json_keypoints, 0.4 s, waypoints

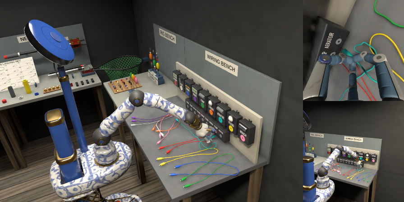R 706 -191 875, 59 0 -81, -81 0 -59, 1, tips 0 -8 131, 9 1 134, -7 2 134. Base. Camera -45 -1334 1930, 28 83 -49, 92 -37 -10
{"arm": {"points": [635.4, -191.4, 971.9, 714.1, -191.4, 880.7, 697.4, -191.4, 868.7], "thumb": [0.0, -8.5, 130.7], "index": [9.2, 1.4, 134.2], "middle": [-7.0, 1.6, 134.4]}, "base": [0.0, 0.0, 0.000]}

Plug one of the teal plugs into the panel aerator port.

{"arm": {"points": [646.1, -191.5, 963.9, 725.0, -191.8, 872.9, 708.9, -191.8, 861.1], "thumb": [0.0, -1.0, 125.2], "index": [-6.8, -4.6, 121.2], "middle": [10.0, -6.4, 120.4]}}
